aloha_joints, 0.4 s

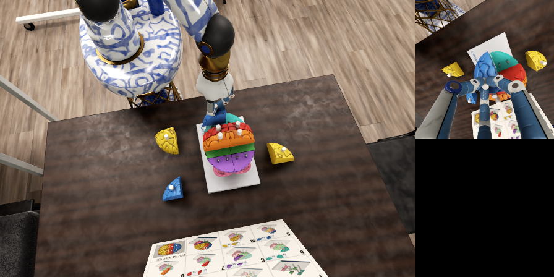R joints -19 20 20 117 -10 44 17, 377 233 977, 0 0 -100, 88 48 0, 7, tips 0 -10 146, 10 5 145, -11 6 146. Torso joints 573. Base. Camera 709 138 1566, -38 8 -92, 27 96 -3
[-0.337, 0.353, 0.347, 2.049, -0.173, 0.769, 0.292, 0.05, 0.000, -0.010, 0.146, 0.010, 0.005, 0.145, -0.011, 0.006, 0.146, 0.573, 0.000, 0.000, 0.000]

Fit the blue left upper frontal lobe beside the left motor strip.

[-0.342, 0.371, 0.342, 2.062, -0.185, 0.734, 0.298, 0.00, 0.000, 0.004, 0.138, -0.007, -0.004, 0.134, 0.008, -0.005, 0.133, 0.573, 0.000, 0.000, 0.000]
